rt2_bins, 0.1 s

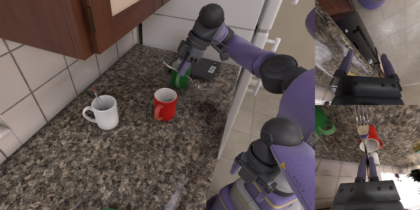R 288 -314 187, 36 -9 -93, 25 97 0, 8. L 276 35 82, 4 1 -100, -18 98 0, 68. Camera 564 167 548, -28 -68 -68, -93 37 1

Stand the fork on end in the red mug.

0 138 124 136 125 115 124 255 128 128 128 128 128 128 0
